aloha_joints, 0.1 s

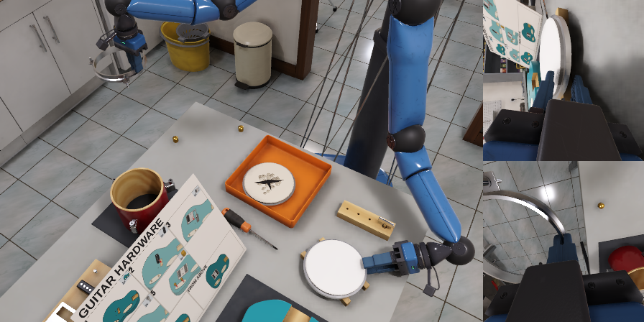R joints 1 57 54 0 -111 145, 714 -225 254, 0 0 -100, -57 82 0, 3. L joints 87 15 61 64 -101 161, 299 572 34, 87 -33 -37, -35 13 -93, 30. Torso joints 725. Base. Camera 761 912 1100, -20 -59 -78, -93 36 -3
[1.513, 0.267, 1.063, 1.121, -1.756, 2.803, 0.32, 0.014, 0.992, 0.936, 0.001, -1.929, 2.525, 0.04, 0.725, 0.000, 0.000, 0.000]

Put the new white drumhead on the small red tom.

[1.501, 0.261, 1.068, 1.138, -1.747, 2.804, 0.32, 0.013, 0.990, 0.943, -0.004, -1.930, 2.525, 0.00, 0.725, 0.000, 0.000, 0.000]
